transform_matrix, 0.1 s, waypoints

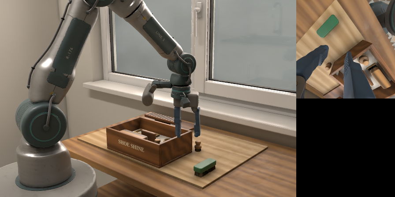R 481 -151 124, 0 1 -100, -54 84 1, 48. Base. Camera -485 -916 578, 70 67 -26, 68 -73 -2
matrix: -0.843 -0.538 0.001 0.481 -0.538 0.843 0.015 -0.151 -0.009 0.012 -1.000 0.124; gripper: 0.048
base: 0.000 0.000 0.000

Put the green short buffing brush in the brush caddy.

matrix: -0.918 -0.397 0.004 0.480 -0.397 0.918 0.005 -0.186 -0.006 0.003 -1.000 0.116
base: 0.001 0.000 -0.001
